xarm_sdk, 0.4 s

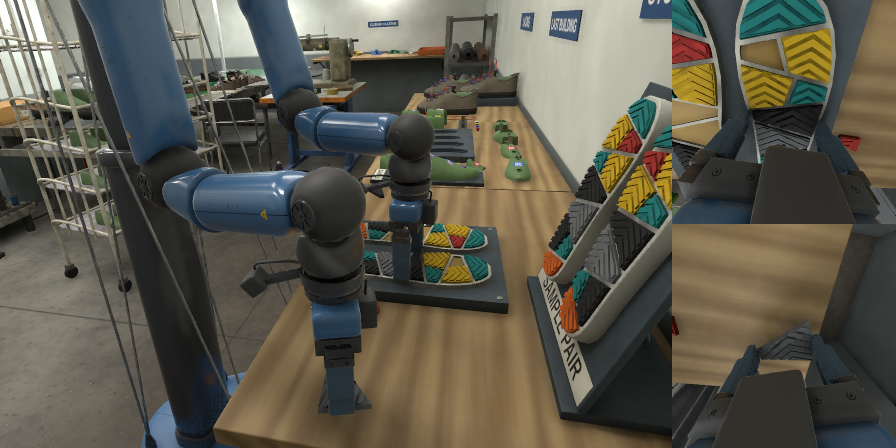R 403 -388 44, 0 0 -100, 32 -95 0, 75. L 452 -70 37, 0 0 -100, -12 -99 0, 94. Base. Camera 525 -781 432, -25 88 -41, 97 26 -5
right.set_servo_cartesian([403.2, -387.8, 44.2, 179.8, 0.2, 18.8])
right.set_gripper_position(682)
left.set_servo_cartesian([452.3, -70.4, 36.9, 179.9, -0.1, -6.8])
left.set_gripper_position(850)
base.move(0.0, 0.0, 0.0)

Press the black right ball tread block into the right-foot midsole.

right.set_servo_cartesian([405.9, -316.2, 56.6, 180.2, 0.2, 15.3])
right.set_gripper_position(596)
left.set_servo_cartesian([437.3, -23.1, 51.3, 179.9, -0.1, -2.5])
base.move(0.0, -0.1, 0.0)
